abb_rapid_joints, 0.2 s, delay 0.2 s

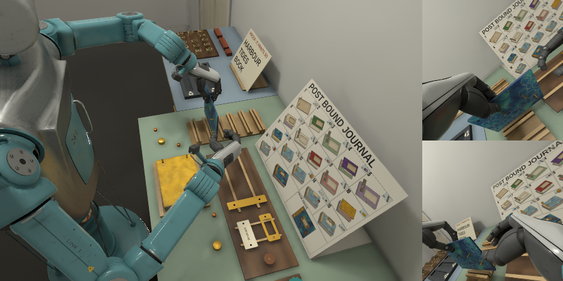R joints 37 37 -39 104 74 -26 52, 548 -53 143, 0 97 -26, 100 0 0, 20, tips 15 29 124, 21 64 125, 4 64 125. L joints 85 34 -74 110 47 -86 73, 550 99 159, 2 -9 -100, -100 0 -2, 0, tips 16 -41 124, 21 -54 125, 7 -54 125. Torso joints 257. Base. Camera 368 -622 781, 17 65 -74, 97 -25 1
T_ROB_R: MoveAbsJ [37.5,36.6,-38.5,103.5,74.1,-26.4,52.5], vmax, fine, tool0;
T_ROB_R: g_MoveTo 20.2;
T_ROB_R: Set_thumb [15.1,29.0,124.2];
T_ROB_R: Set_index [21.1,64.3,125.3];
T_ROB_R: Set_middle [4.0,64.1,125.2];
T_ROB_L: MoveAbsJ [85.5,34.0,-73.6,110.3,46.8,-85.6,73.0], vmax, fine, tool0;
T_ROB_L: g_MoveTo 0.0;
T_ROB_L: Set_thumb [15.6,-41.4,124.0];
T_ROB_L: Set_index [21.4,-53.6,125.1];
T_ROB_L: Set_middle [6.6,-54.0,125.2];
Set_torso [257.4];
Set_base [0.0,0.0,0.0];

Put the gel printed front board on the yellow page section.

T_ROB_R: MoveAbsJ [37.7,36.0,-38.6,103.4,72.6,-27.0,53.9], vmax, fine, tool0;
T_ROB_R: g_MoveTo 19.8;
T_ROB_R: Set_thumb [15.2,28.8,124.7];
T_ROB_R: Set_index [21.1,63.5,125.3];
T_ROB_R: Set_middle [4.0,64.0,125.1];
T_ROB_L: MoveAbsJ [85.5,33.8,-73.5,110.1,47.5,-85.9,72.9], vmax, fine, tool0;
T_ROB_L: Set_thumb [21.6,-78.4,103.0];
T_ROB_L: Set_index [19.1,-30.1,111.9];
T_ROB_L: Set_middle [4.6,-38.0,116.1];
Set_base [0.0,0.1,0.0];
